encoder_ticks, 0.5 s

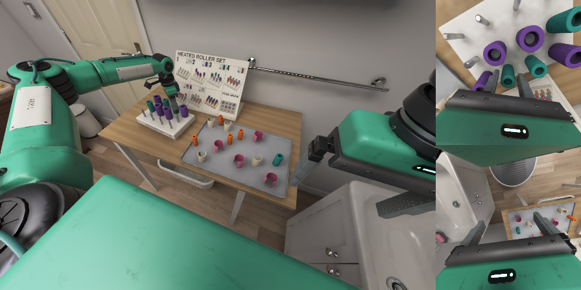R joints 119 34 -69 136 -47 96 -71, 269 -104 347, 0 1 -100, 0 100 1, 110. L joints 99 59 -109 78 97 -79 -23, 648 500 88, 1 0 -100, 64 77 0, 41. Torso joints 612. Camera 126 31 557, 59 24 -77, 38 -92 0
3397,2435,1263,3591,1509,3141,1237,110,3179,2725,803,2932,3152,1144,1785,41,612

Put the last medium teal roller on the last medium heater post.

3396,2436,1262,3591,1509,3141,1236,110,3244,2715,811,3013,3165,1086,1873,41,612
